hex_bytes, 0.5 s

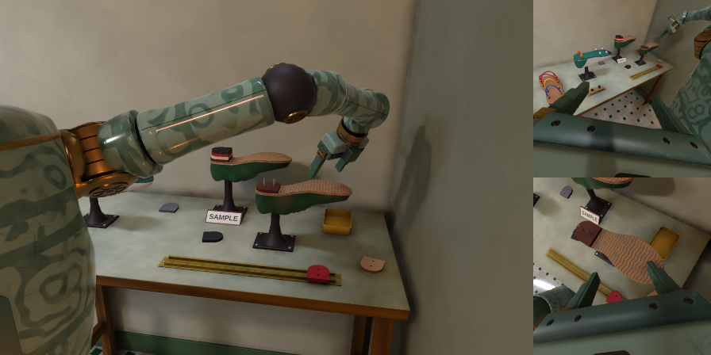R 158 324 949, -30 84 46, 83 -1 56, 82. L -724 230 661, 73 33 60, 62 7 -78, 110. Base. Camera 576, 1 34 94, 100 -2 0

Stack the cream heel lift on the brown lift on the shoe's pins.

3D79688DC58D8BCBDB403800800800800800800000800800800
